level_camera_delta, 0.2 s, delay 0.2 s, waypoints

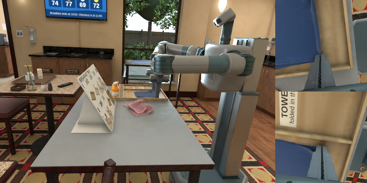R 152 416 1409, 1 99 -12, 100 0 7, 2. L 165 416 1244, -1 99 12, 100 0 8, 2. Base. Camera 448, 1 30 95, 100 -5 0

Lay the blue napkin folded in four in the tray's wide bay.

R500500500500499500498 L499501501500500500499 B500500499
